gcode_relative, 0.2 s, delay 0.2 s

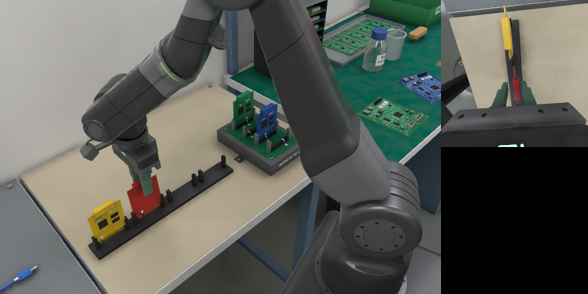R 525 76 109, 0 0 -100, 97 -25 0, 28. Camera 13 491 733, 45 -62 -64, -83 -55 -5

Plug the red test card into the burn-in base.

G91 G1 X0.0 Y0.0 Z0.0 A0.0 B0.0 C0.0 S0.0
